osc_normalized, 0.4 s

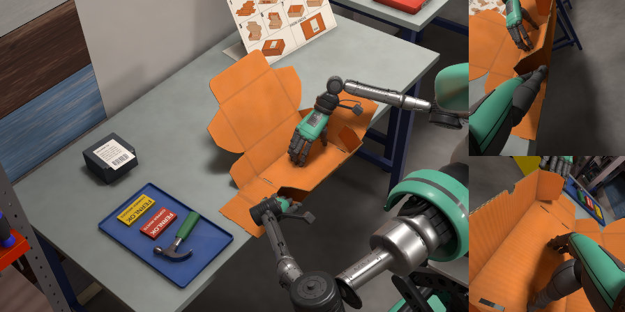R 570 -23 794, 2 2 -100, -1 100 2, 96, tips 15 -13 123, 22 106 124, 4 109 124, -13 107 121, -28 104 102. L 435 266 805, 0 0 -100, -54 84 0, 26, tips 55 -104 75, 26 -139 102, 5 -149 107, -17 -146 97, -40 -120 88. Base. Camera -291 1026 2140, 54 -46 -70, -70 -72 -6

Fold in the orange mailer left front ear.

[0.002, 0.001, -0.002, 0.000, 0.000, 0.000, -0.88, -0.003, 0.006, 0.000, 0.000, 0.000, 0.000, -0.002, -0.007, 0.003, 0.000, 0.000, 0.000, 0.000, 0.000, 0.000, 0.276, -0.118, 0.128, 0.221, 0.103, -0.406, 0.45, 0.000, 0.000, 0.000, 0.000, 0.000, 0.000, -0.002, -0.003, -0.007, 0.001, 0.007, 0.001, 0.000, 0.000, 0.000, 0.000, 0.000, 0.000]
